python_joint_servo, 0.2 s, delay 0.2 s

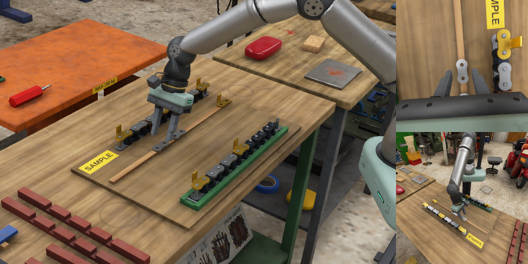R joints 7 48 -13 82 35 50 -91, 668 -108 61, 18 25 -95, 79 -61 -1, 38. Torso joints 543. Camera 727 1237 887, -10 -85 -52, -99 7 8
arm.servo_j([0.130, 0.841, -0.221, 1.422, 0.612, 0.870, -1.585])
arm.gripper.move(0.038)
torso.move(0.543)

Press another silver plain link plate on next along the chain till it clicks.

arm.servo_j([0.134, 0.852, -0.214, 1.425, 0.618, 0.852, -1.593])
